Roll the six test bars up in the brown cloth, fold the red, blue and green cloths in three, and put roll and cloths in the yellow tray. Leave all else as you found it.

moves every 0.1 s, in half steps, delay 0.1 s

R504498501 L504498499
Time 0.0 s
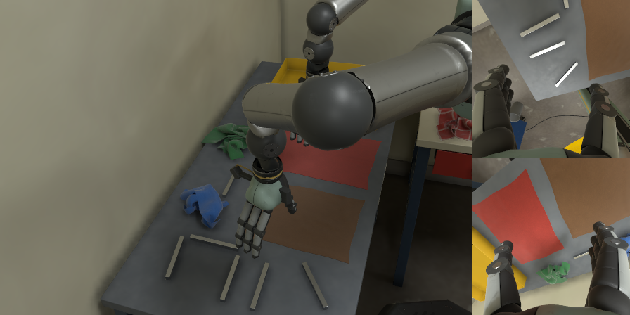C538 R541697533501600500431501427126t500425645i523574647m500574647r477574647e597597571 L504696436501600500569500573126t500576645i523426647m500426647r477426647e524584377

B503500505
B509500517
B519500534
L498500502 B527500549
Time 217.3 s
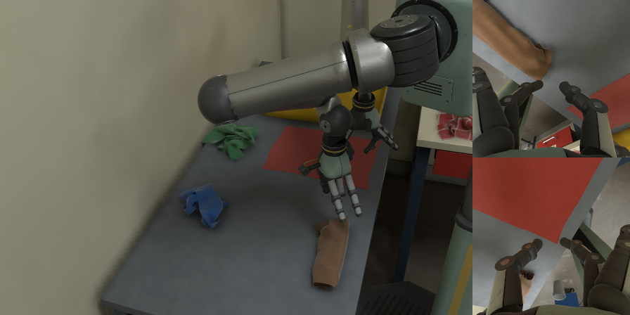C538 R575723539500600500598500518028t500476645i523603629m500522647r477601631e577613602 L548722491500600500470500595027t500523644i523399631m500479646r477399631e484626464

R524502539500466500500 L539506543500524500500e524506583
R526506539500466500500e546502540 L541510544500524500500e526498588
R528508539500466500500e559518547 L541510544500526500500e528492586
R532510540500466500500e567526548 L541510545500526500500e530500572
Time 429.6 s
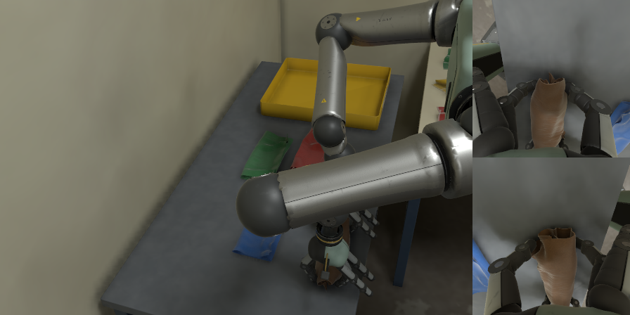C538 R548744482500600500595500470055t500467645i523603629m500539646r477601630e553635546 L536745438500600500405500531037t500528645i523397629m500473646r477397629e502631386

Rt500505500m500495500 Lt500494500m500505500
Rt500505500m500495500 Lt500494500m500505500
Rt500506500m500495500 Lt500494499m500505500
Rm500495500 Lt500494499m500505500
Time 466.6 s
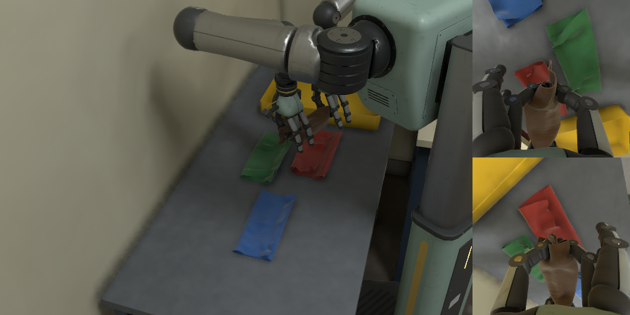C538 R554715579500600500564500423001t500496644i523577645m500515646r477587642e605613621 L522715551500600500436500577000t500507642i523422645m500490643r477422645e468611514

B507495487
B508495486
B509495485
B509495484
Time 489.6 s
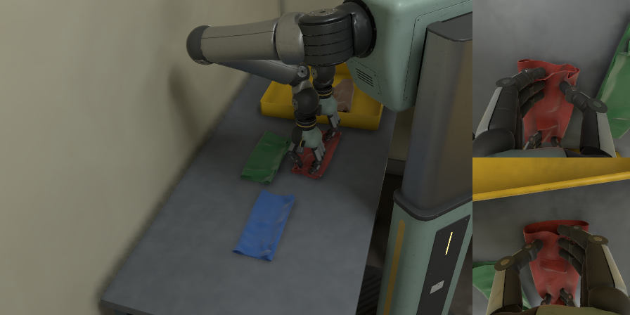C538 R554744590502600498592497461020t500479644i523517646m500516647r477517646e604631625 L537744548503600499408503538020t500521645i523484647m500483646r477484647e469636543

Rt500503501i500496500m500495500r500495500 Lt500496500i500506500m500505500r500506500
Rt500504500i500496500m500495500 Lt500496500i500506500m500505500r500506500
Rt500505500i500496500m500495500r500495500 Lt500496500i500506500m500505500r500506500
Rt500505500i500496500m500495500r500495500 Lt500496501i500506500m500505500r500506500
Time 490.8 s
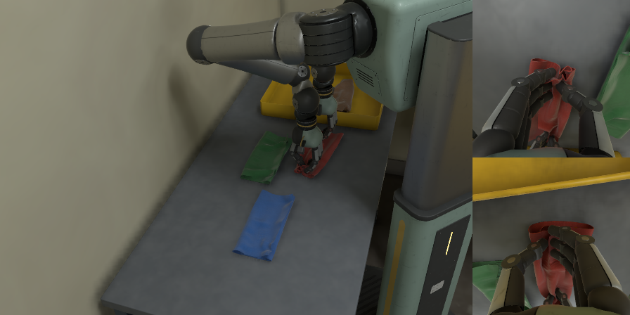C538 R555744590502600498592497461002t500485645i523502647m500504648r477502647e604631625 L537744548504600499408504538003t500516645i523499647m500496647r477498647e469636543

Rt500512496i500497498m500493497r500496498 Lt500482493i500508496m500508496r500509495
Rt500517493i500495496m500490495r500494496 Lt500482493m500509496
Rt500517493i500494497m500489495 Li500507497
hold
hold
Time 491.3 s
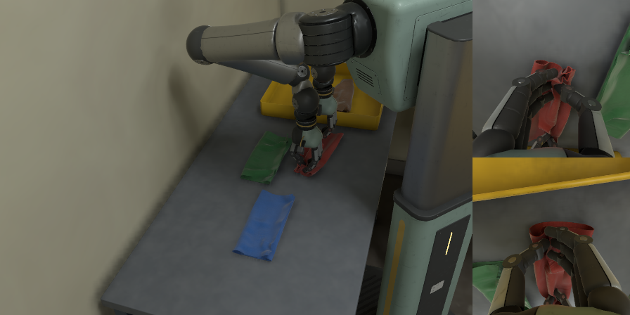C538 R555744590503600498592497461000t500489644i523497643m500506648r477497644e604631625 L537744548504600499408504538002t500514645i523502646m500495647r477500646e469636543

hold
Rt500514493
hold
hold
hold
hold
R502504498
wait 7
Rt500512494i500503501m500490496r500501500
Rt500501498i500513503m500501498r500511502
Rt500489500i500523503m500514499r500518502
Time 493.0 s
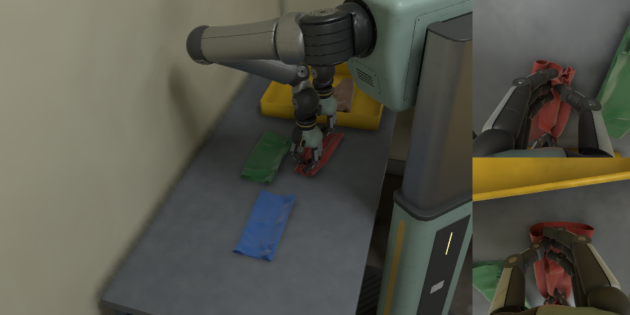C538 R554744590503600498592497461000t500489644i523502645m500507647r477502645e604631625 L537744548504600499408504538002t500514645i523502646m500495647r477500646e469636543

R504502499t500484501i500519502m500516499r500523502
Rt500482502i500518502m500519500r500519502 Lt500484493
Rt500483502i500511501m500516500
Rt500486501m500507500
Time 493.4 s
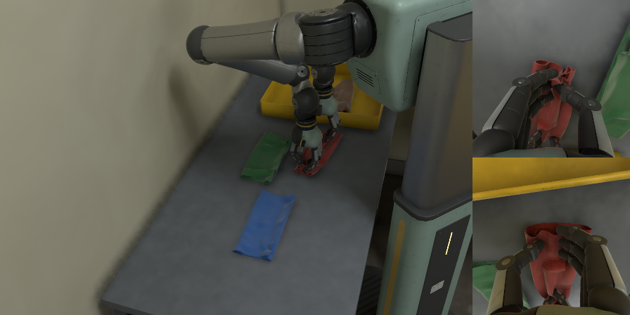C538 R555744590503600498592497461030t500477644i523521647m500525646r477522647e604631625 L537744548504600499408504538002t500514645i523502646m500495647r477500646e469636543

Rt500489501m500501500r500503500
Rm500497501
Rt500501500i500498499m500500501r500498499
Rt500509499i500495499m500498500r500495499
Rt500515496i500493498m500496498r500492498
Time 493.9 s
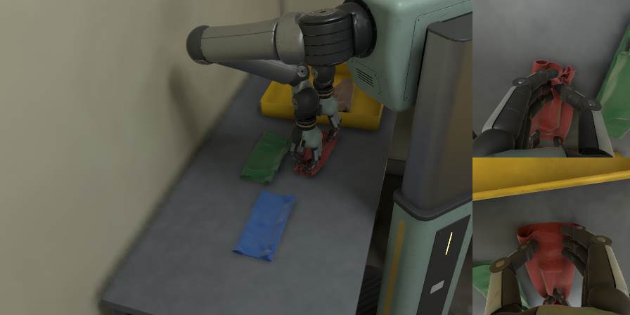C538 R555744590502600498592497461037t500471644i523523646m500526647r477523646e604631625 L537744548504600499408504538002t500514645i523502646m500495647r477500646e469636543

Rt500516496i500493498m500494498r500492498
R504500499t500510498i500495499
Rt500503500i500498500m500498500r500498500
Rt500498502i500499501
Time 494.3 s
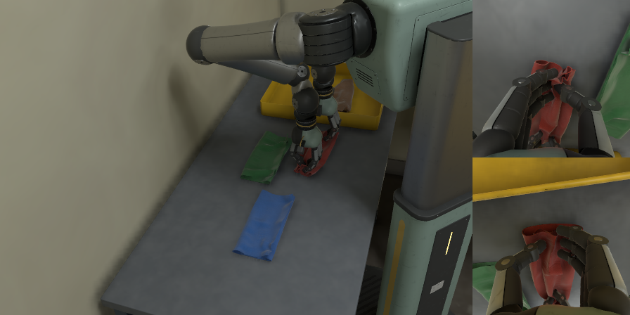C538 R555744590503600498592497461018t500485641i523516644m500521645r477515644e604632625 L537744548504600499408504538002t500514645i523502646m500495647r477501646e469636543

Rt500497502m500500501r500500501
R502496500t500496502i500500501m500501501r500500501
Rr500500501
R502498498
Rt500498501
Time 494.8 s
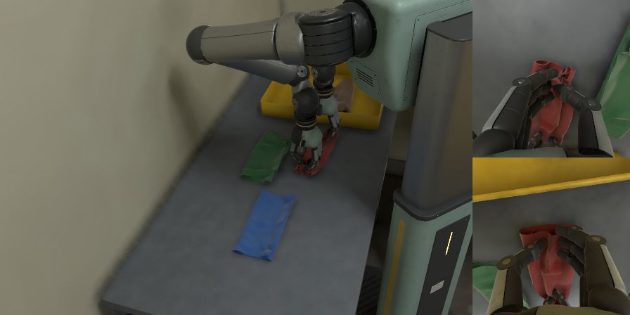C538 R555744590503600498592497461024t500480644i523516646m500521646r477516646e604631625 L537744548504600499408504538002t500514645i523502646m500495647r477501645e469636543

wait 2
R504494499t500499501i500501501
R507488497r500501501
R509484497
R513482496t500496500i500506500m500501500r500507500
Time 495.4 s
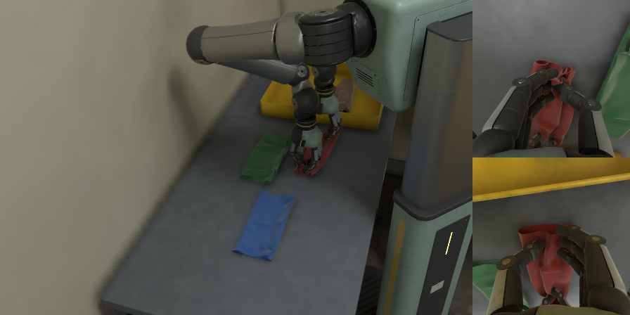C538 R556741589503600498592497461024t500479645i523517647m500521646r477517647e605630626 L537744548504600499408504538002t500514645i523502646m500495647r477501645e469636543

R515486494t500495500i500507500m500503500r500508500
R515492494t500495500
hold
hold
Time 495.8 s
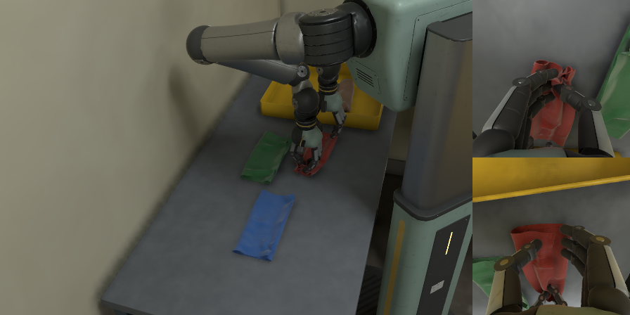C538 R559740589503600498592497461032t500475645i523524647m500524646r477524647e607629627 L537744548504600499408504538002t500514645i523502646m500495647r477501645e469636543

Ri500501500
hold
R500500498
R498506498
R493514495
R491516494502500502500
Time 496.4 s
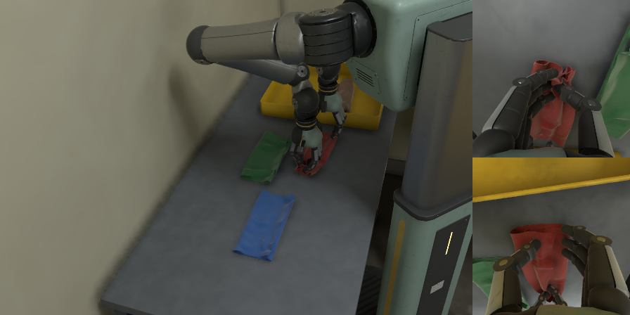C538 R558741589503600498592497461033t500474645i523524647m500524646r477524647e606630626 L537744548504600499408504538002t500514645i523502646m500495647r477501645e469636543

R490516496
hold
R500502498
hold
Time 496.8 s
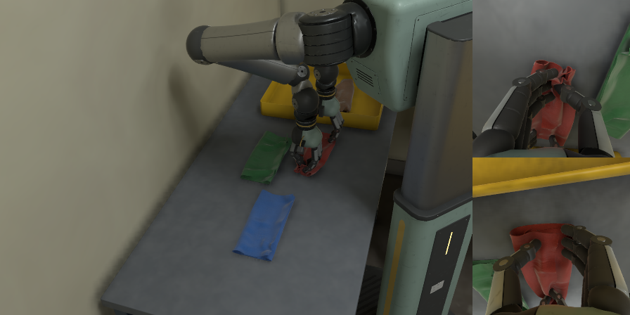C538 R556744588502600499592498461032t500474645i523524647m500524646r477524647e605632625 L537744548504600499408504538002t500514645i523502646m500495647r477501645e469636543

hold
R500500500t500503500i500496500m500497500r500496500
Rt500505500i500494500m500496500r500495500
R498500500r500495500
R498500500t500505500i500494500m500496500r500495500
R498500500t500505500i500494500m500496501r500495500
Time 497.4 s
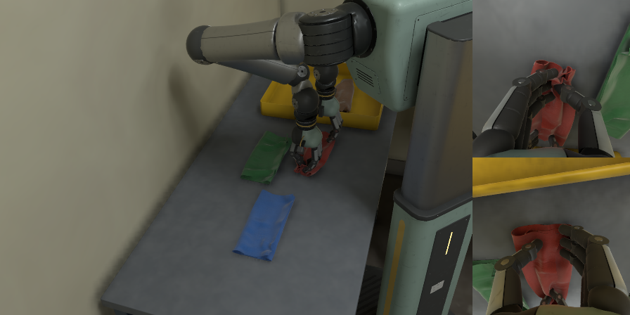C538 R556744588502600499592498461024t500478645i523519647m500521646r477519647e605632625 L537744548504600499408504538002t500514645i523502646m500495647r477501645e469636543

R498500500t500505500i500494500m500496500r500495500
Rt500505500i500494500m500495500r500495500
R500500502t500505500i500494500m500495500r500495500
R500500502t500505500i500494500m500495500r500495500
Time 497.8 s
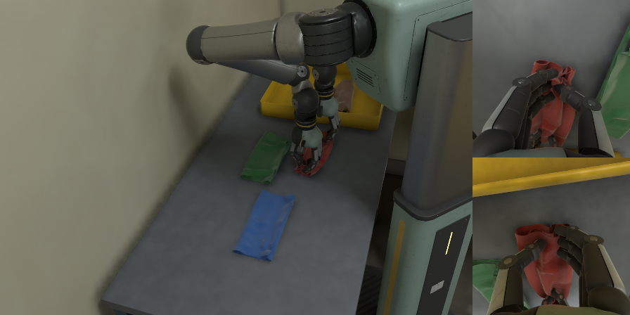C538 R555744588502600499592498461015t500483645i523512647m500516647r477514647e604632625 L537744548504600499408504538002t500514645i523502646m500495647r477501645e469636543

R498500502t500505500i500494500m500495500r500495500
Rt500505500i500494500m500494500r500495500
R498500500t500505500i500493500m500494500r500495500
R498502502t500506500i500493499m500496499r500494500
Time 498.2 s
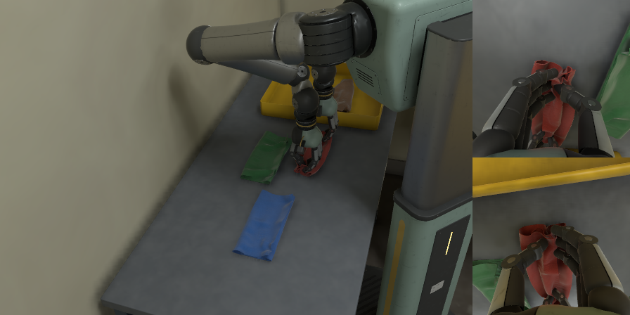C538 R554744589502600499592498461010t500486646i523507647m500514648r477509647e604632625 L537744548504600499408504538002t500514645i523502646m500495647r477501645e469636543

R498502502t500501499i500493499m500498498r500494499
R498502502r500494499
Rt500505498i500498499m500494498r500498499
Rt500512496i500496498m500492498r500496498
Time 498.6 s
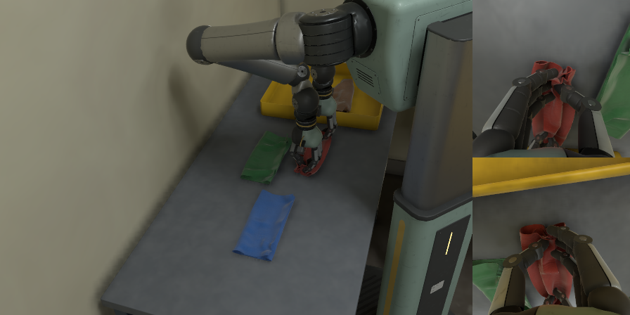C538 R554744589502600499592498461010t500487645i523501647m500514647r477504647e604632624 L537744548504600499408504538002t500514645i523502646m500495647r477501645e469636543

Rt500517493i500494496m500489497r500494497
Rt500517492i500493496m500489496r500493496
Rt500514493
R500500500
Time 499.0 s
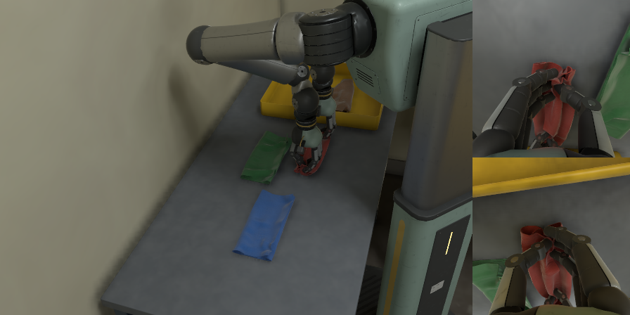C538 R553744589502600499592498461001t500493644i523495643m500512646r477501645e604632624 L537744548504600499408504538002t500514645i523502646m500495647r477501645e469636543

Rr500495498
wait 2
R502494498 L501500496
R502486498 L501492496
R502476498 L501480496
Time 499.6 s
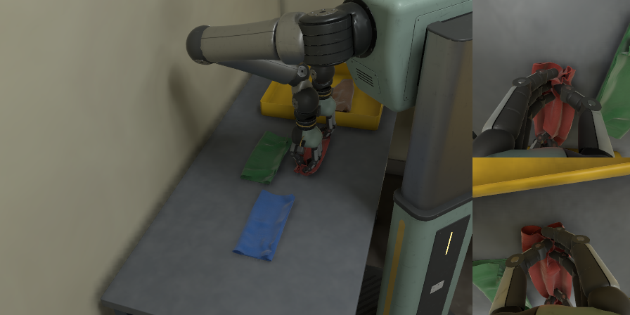C538 R553743589502600499592498461001t500493644i523494643m500512647r477501645e604631625 L537743548504600499408504538002t500514645i523502646m500494647r477503645e469635543

R502468498 L500468498
R502464498498498498500 L502462500500498500500
R504464499 L504462501r500503499e502470511
R506464499 L506464501
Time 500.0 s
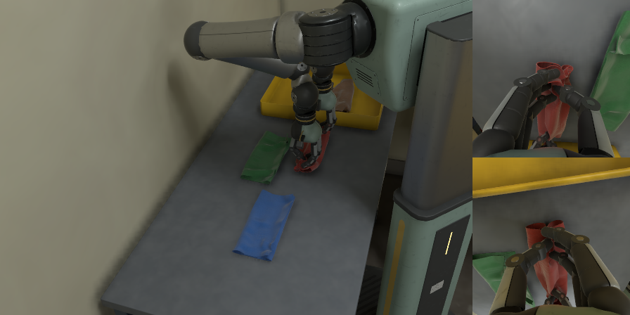C538 R554736589503600498592496462001t500493644i523494643m500512647r477501645e604627626 L537736548504600499407504538001t500513645i523504645m500494647r477505644e468630544

R508464503 L506466501
R508466501e507470507 L508464501t500485493m500512495
R506466501e503472505 L508464501
R506464501 L506464503
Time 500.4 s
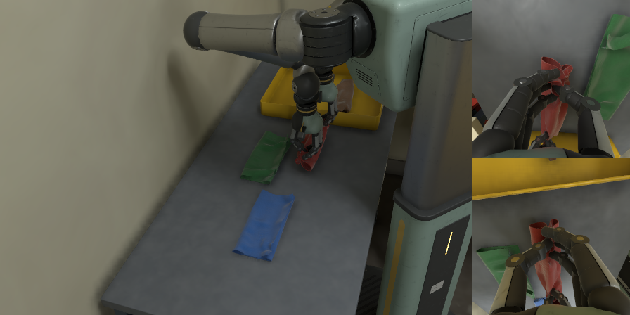C538 R555729590503600498592497462001t500494644i523494643m500512647r477501645e605621627 L538730549504600499407504538001t500513645i523504645m500494647r477505644e469625546

R506464503 L506466501
R506470501 L506470501
R506478501 L506478501
R504488499 L504488501
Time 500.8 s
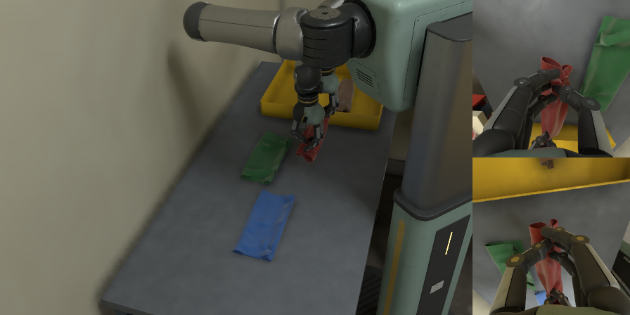C538 R556722590503600499592497462001t500494644i523494643m500512647r477501645e607617628 L538723549504600499407504538001t500513645i523504645m500494647r477505644e469620547

hold
hold
hold
hold
hold
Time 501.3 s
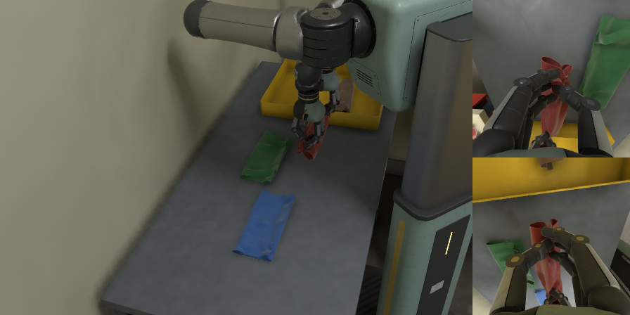C538 R556722590503600498592496462001t500494644i523494643m500512647r477501645e607617628 L539722549504600499407504538001t500513645i523504645m500494647r477505644e469620547

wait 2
R509490508 L507492505
R515480517 L514482515
R522470528 L524470526
R529466533 L530466536
R536472541 L534472540
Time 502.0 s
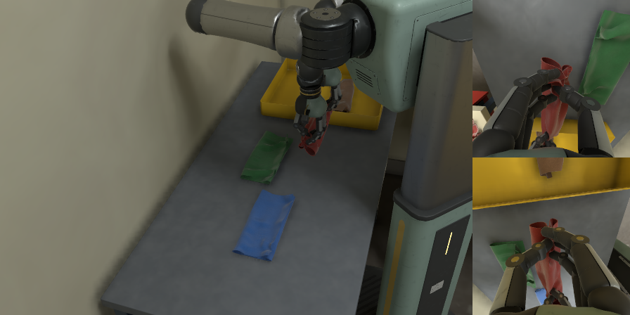C538 R559716596503600499592496462001t500494644i523494643m500512647r477501645e614612631 L543717555504600499407504538001t500513645i523504645m500494647r477505644e473616552

R537482545 L535480544
R537490547 L539490545
R537494547 L539496547e540494537
R539498547 L537498547e537492533
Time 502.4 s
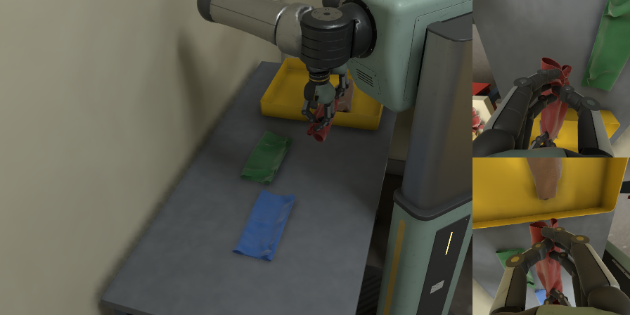C538 R566714605503600498592497462001t500494644i523494643m500512647r477501645e625610634 L549715563504600499407504538001t500513645i523504645m500494647r477505644e481614560

R539498547 L537496547
R539498545 L537496545
R537496545 L537496545
R537496547 L537498545
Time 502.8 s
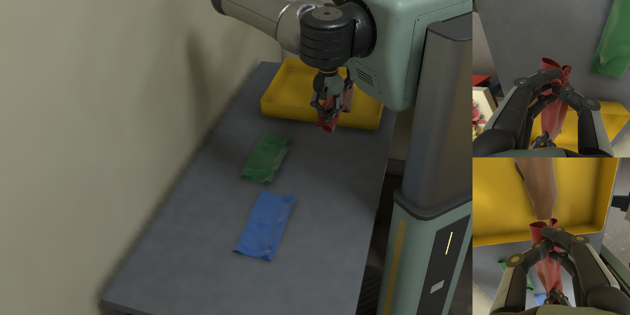C538 R574714615503600498592496462001t500494644i523494643m500512647r477501645e636608636 L557714574504600499407504538001t500513645i523504645m500494647r477505644e490613567

R537496547 L537498547
R537496547e540490501 L537498545
R537496547e537490498 L537496545
R537498547e539494498 L537496545
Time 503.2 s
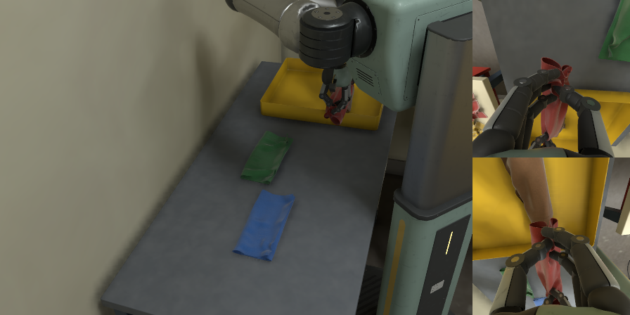C538 R583713626503600498592496462001t500494644i523494643m500512647r477501645e646607636 L565714585504600499407504538001t500513645i523504645m500494647r477505644e498613572

R537498547e537498498 L535496544
R537498547 L535498546
R537500545 L537502545
R535502544 L537504545500500498500
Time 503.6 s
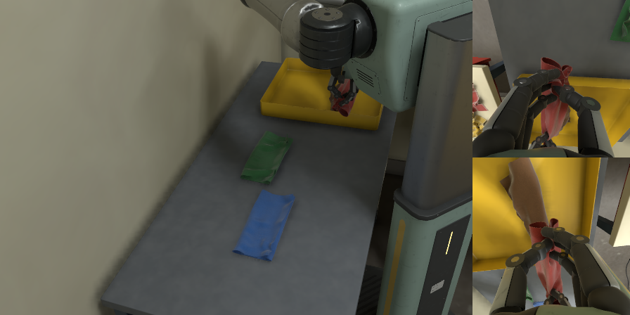C538 R591713636503600498592496462001t500494644i523494643m500512647r477501645e654606635 L573714595504600498407504538001t500513645i523504645m500494647r477505644e508614576

R535504544500500498500 L535506544
R535506544 L535506544500500498500e546502516
R537506547500500498500 L535506544
R537506545500500498500 L535506544500500498500
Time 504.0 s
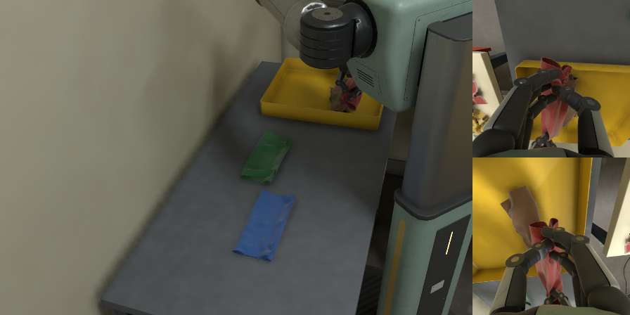C538 R598714646504600497592495462001t500494644i523494643m500512647r477501645e659606634 L582715605505600498408505538001t500513645i523504645m500494647r477505644e518615579

R537506543500500498500 L535506543
R535506543500500498500 L535508543500500498500
R532514540501500496500 L532514538
R522532526 L522532526500500498500
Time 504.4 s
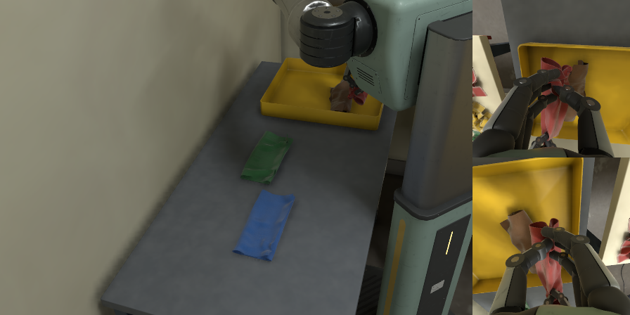C538 R607717656506600497592494462001t500494644i523494643m500512647r477501645e661608634 L590718615506600497408507538001t500513645i523504645m500494647r477505644e529617581

R510548512 L510548512501500496500
R506556503500500498500 L504556503
R502556500 L502556498500498498500
R502544498 L501546496
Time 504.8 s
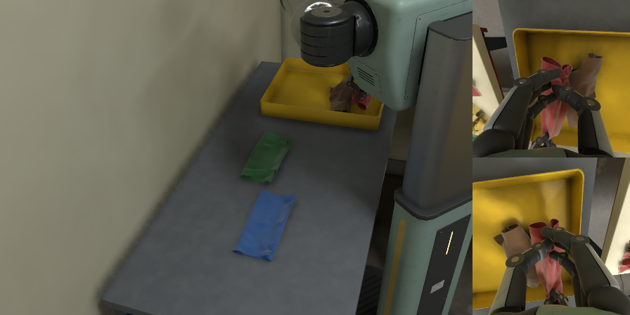C538 R609729659508600496592492462001t500494644i523494643m500512647r477501645e658614635 L592730618508600497408508537001t500512645i523504645m500494647r477505644e533625581

R502532498 L501532496
R500514498 L500516498
R499504496500500498500
hold
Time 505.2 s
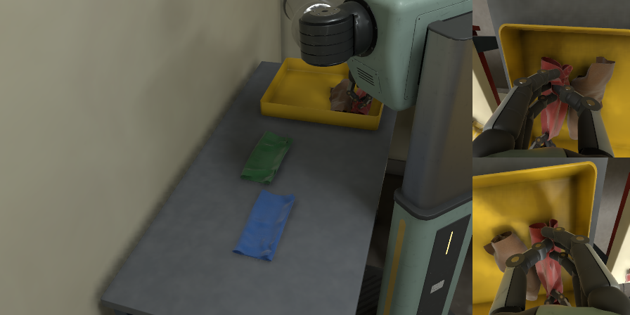C538 R610734659508600497592491462001t500494644i523494643m500512647r477501645e657617635 L593734619508600497408509537001t500512645i523504645m500494647r477505644e534628581

R501496496500500500500
R500496498
hold
hold
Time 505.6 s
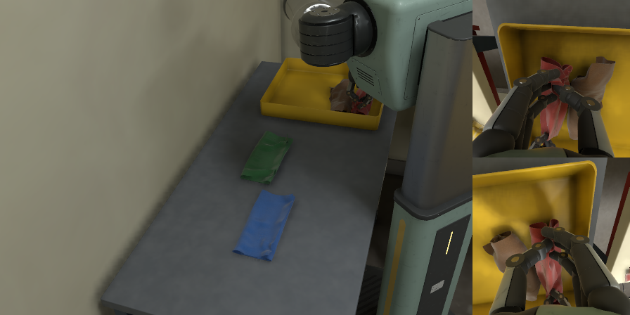C538 R610734659508600496592491462001t500494644i523494643m500512647r477501645e657617635 L593734619508600497408509537001t500512645i523504645m500494647r477505644e534628581

L497498495
R497498495 L495496495
hold
L499498496
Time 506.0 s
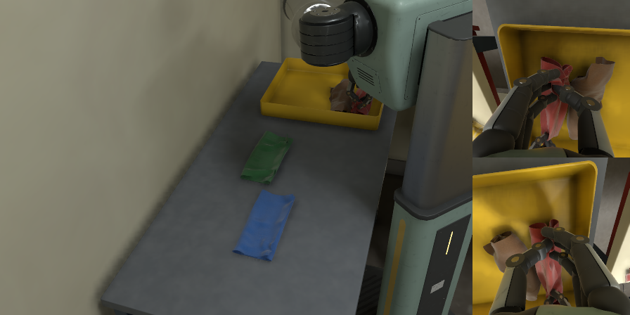C538 R609734659508600496592491462001t500494644i523494643m500512647r477501645e657617635 L592734618508600497408509537001t500512645i523504645m500494647r477505644e534628581

hold
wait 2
R500500498 L498500498
R498502498 L498504498
R498504498 L499506496
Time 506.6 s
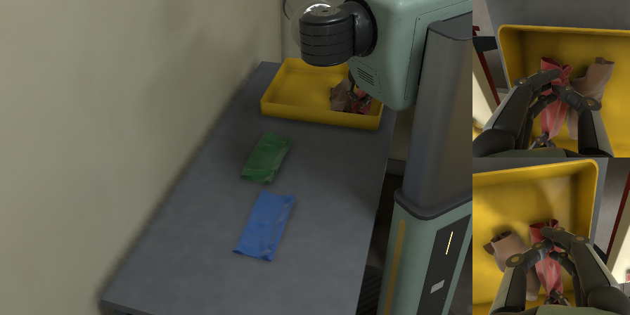C538 R609734659508600496592491462001t500494644i523494643m500512647r477501645e657617635 L592735618508600497408509537001t500512645i523504645m500494647r477505644e534628581

R500504498 L499504496
R500502498e489498502 L498502498
hold
hold
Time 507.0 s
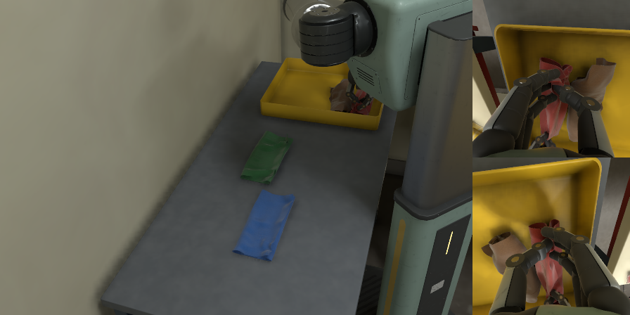C538 R609735659508600496592491462001t500494644i523494643m500512647r477501645e656617635 L592736618508600497408509537001t500512645i523504645m500494647r477505644e534629580

hold
Lt500486493i500503498m500511495
R498498498t500503497i500509502m500496498r500504500 L498498498500500498500t500493496i500494500m500503497r500493501
R498496498t500487501i500519504m500509500r500519502 Lt500508499i500483501m500488499r500483502
R496496497t500476502i500532504m500517500r500527502 L496496497t500519501i500472503m500479500r500471503
